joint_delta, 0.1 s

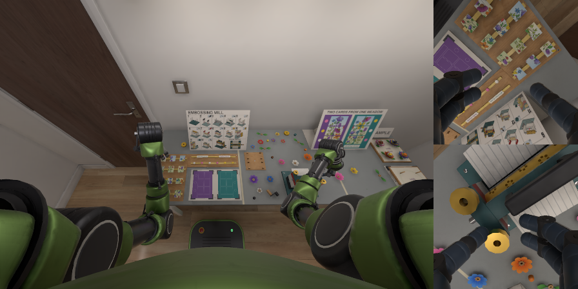R joints 40 16 84 -39 -92 -104, 421 -594 141, 0 0 -100, 50 87 0, 34, tips 0 -28 146, 12 23 146, -12 24 147. L joints 2 4 132 -25 -102 -153, 463 278 314, 0 0 -100, 75 66 0, 53, tips 0 36 145, 12 -34 146, -12 -35 146. Torso joints 748. Base. Head 0 57. Camera 103 -3 940, 54 0 -84, 0 -100 0

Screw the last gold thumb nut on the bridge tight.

R477487517497481514485t500505499i500500500m500500500 L501501499501501500501t500500500i500500499m500500500 B500500500
